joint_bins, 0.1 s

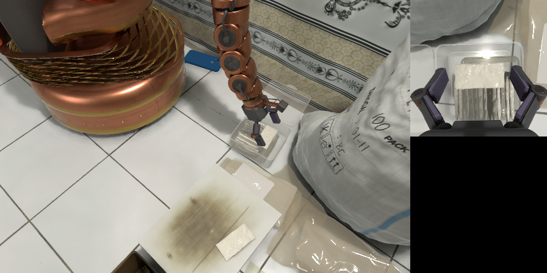R joints 62 25 -29 23 17 -8 -162, 545 -360 82, 44 -34 -83, -62 -79 -1, 96. Torso joints 74. Camera 294 -871 847, 4 56 -83, 100 -8 0

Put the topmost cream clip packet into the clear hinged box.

124 124 131 131 106 128 152 255 128
